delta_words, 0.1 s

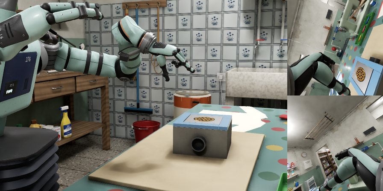R -108 -27 508, 56 3 83, 76 -42 -49, 81, tips 13 -10 103, 18 89 104, 3 90 105. L 104 89 957, 49 86 15, -76 34 55, 54, tips 12 7 104, 12 -82 106, 6 -37 62. Camera 326, 0 16 99, 100 1 0

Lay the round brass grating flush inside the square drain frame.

done
